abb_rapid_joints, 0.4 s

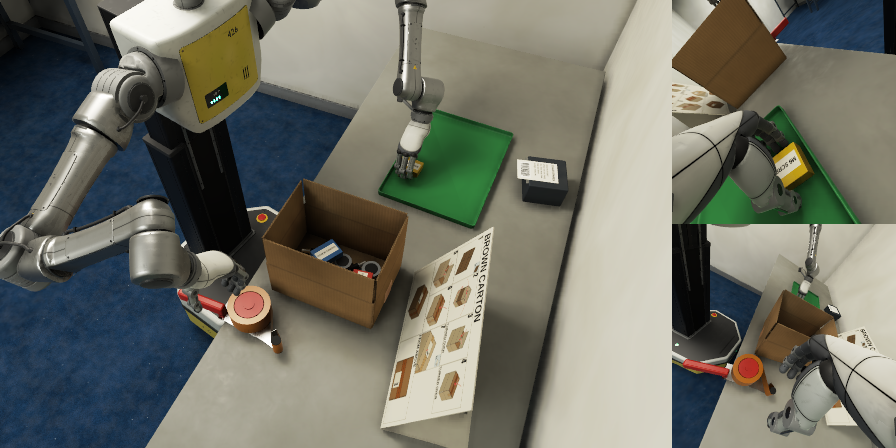R joints 16 72 7 121 106 -98 -41, 461 -423 1083, -2 -17 -98, 11 98 -17, 60, tips 12 13 134, 25 89 135, 6 89 136, -11 89 131. L joints 55 78 -95 115 95 -22 -51, 478 342 804, 9 8 -99, -13 99 7, 69, tips 12 -9 134, 25 -94 136, 7 -94 136, -11 -94 131. Torso joints 783. Base. Camera 964 -682 1992, -36 48 -80, 81 59 -1
T_ROB_R: MoveAbsJ [16.0,71.6,6.9,121.0,105.7,-98.5,-41.2], vmax, fine, tool0;
T_ROB_R: g_MoveTo 59.9;
T_ROB_R: Set_thumb [12.4,13.0,133.9];
T_ROB_R: Set_index [24.6,89.0,135.2];
T_ROB_R: Set_middle [6.4,89.2,135.7];
T_ROB_R: Set_ring [-11.1,89.2,131.5];
T_ROB_L: MoveAbsJ [55.1,78.5,-95.4,115.2,95.3,-21.5,-51.5], vmax, fine, tool0;
T_ROB_L: g_MoveTo 68.9;
T_ROB_L: Set_thumb [11.7,-8.6,134.0];
T_ROB_L: Set_index [25.4,-93.6,135.6];
T_ROB_L: Set_middle [6.8,-93.7,135.6];
T_ROB_L: Set_ring [-11.3,-93.8,131.4];
Set_torso [782.6];
Set_base [0.0,0.0,0.0];

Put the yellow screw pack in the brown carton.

T_ROB_R: MoveAbsJ [16.1,71.5,6.8,120.9,105.7,-98.5,-41.2], vmax, fine, tool0;
T_ROB_R: Set_thumb [12.9,13.0,133.9];
T_ROB_R: Set_index [24.5,88.9,135.2];
T_ROB_R: Set_middle [6.4,89.6,135.8];
T_ROB_R: Set_ring [-11.1,89.0,131.5];
T_ROB_L: MoveAbsJ [55.1,78.5,-95.5,115.3,94.7,-21.4,-51.0], vmax, fine, tool0;
T_ROB_L: g_MoveTo 62.3;
T_ROB_L: Set_thumb [12.6,-12.7,134.0];
T_ROB_L: Set_index [24.5,-89.6,135.6];
T_ROB_L: Set_middle [6.8,-88.7,135.6];
T_ROB_L: Set_ring [-11.3,-88.8,131.4];
Set_base [-0.1,0.1,0.0];
